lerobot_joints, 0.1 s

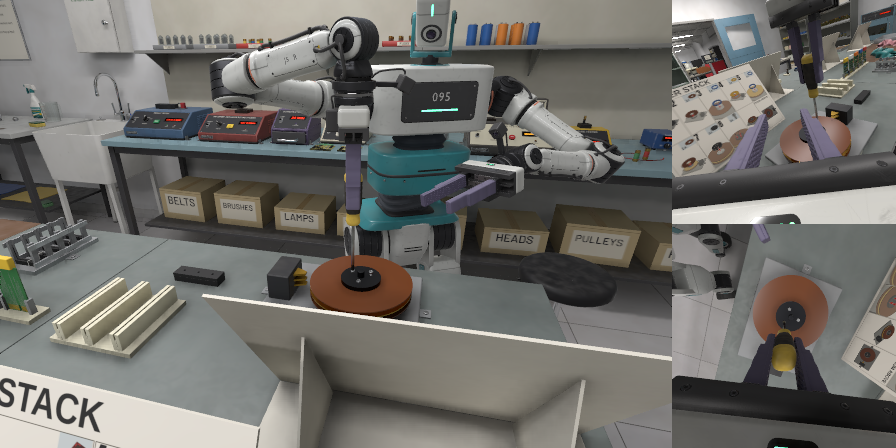R joints 111 59 -92 103 105 -103 150, 431 -304 225, -1 1 -100, 97 -26 -1, 29. L joints 58 31 -74 116 -143 22 22, 450 -141 210, 35 -92 -16, -94 -34 -10, 52. Torso joints 385. Base. Camera 1046 -474 463, -89 20 -41, 22 97 -1
{"right_j1.pos": 111.0, "right_j2.pos": 59.4, "right_j3.pos": -92.4, "right_j4.pos": 103.0, "right_j5.pos": 104.8, "right_j6.pos": -102.9, "right_j7.pos": 150.3, "right_grip.pos": 22, "left_j1.pos": 57.7, "left_j2.pos": 31.0, "left_j3.pos": -73.9, "left_j4.pos": 116.4, "left_j5.pos": -143.1, "left_j6.pos": 21.8, "left_j7.pos": 22.0, "left_grip.pos": 41, "t1.pos": 385.2, "forward.pos": 0.0, "left.pos": 0.0, "turn_left.pos": 0.0}

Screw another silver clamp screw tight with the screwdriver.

{"right_j1.pos": 110.6, "right_j2.pos": 59.3, "right_j3.pos": -91.7, "right_j4.pos": 102.8, "right_j5.pos": 104.6, "right_j6.pos": -103.3, "right_j7.pos": 144.4, "right_grip.pos": 15, "left_j1.pos": 57.7, "left_j2.pos": 31.0, "left_j3.pos": -73.9, "left_j4.pos": 116.4, "left_j5.pos": -143.0, "left_j6.pos": 21.8, "left_j7.pos": 22.0, "left_grip.pos": 41, "t1.pos": 385.0, "forward.pos": 0.0, "left.pos": 0.0, "turn_left.pos": 0.0}
